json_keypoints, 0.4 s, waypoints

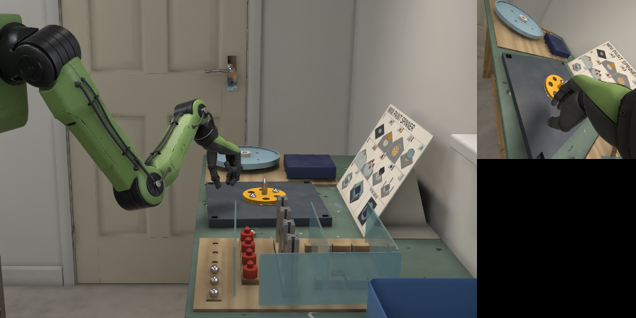R 556 -328 101, -4 -10 -99, 91 -42 1, 26, tips 15 26 125, 24 68 125, 6 67 125, -10 40 66. Base. Camera -975 -1027 627, 89 38 -27, 40 -92 1
{"arm": {"points": [561.5, -315.8, 219.8, 535.5, -318.5, 100.4, 577.4, -337.8, 100.7], "thumb": [15.0, 26.4, 124.6], "index": [23.9, 67.6, 125.5], "middle": [6.2, 67.3, 125.4], "ring": [-9.7, 40.1, 65.8]}, "base": [0.0, 0.0, 0.000]}

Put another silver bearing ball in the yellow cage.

{"arm": {"points": [498.7, -402.6, 189.4, 480.6, -388.0, 69.3, 509.7, -424.7, 69.6], "thumb": [15.1, 25.9, 124.6], "index": [23.8, 68.0, 125.7], "middle": [6.2, 67.5, 125.4], "ring": [-9.7, 40.2, 65.5]}}
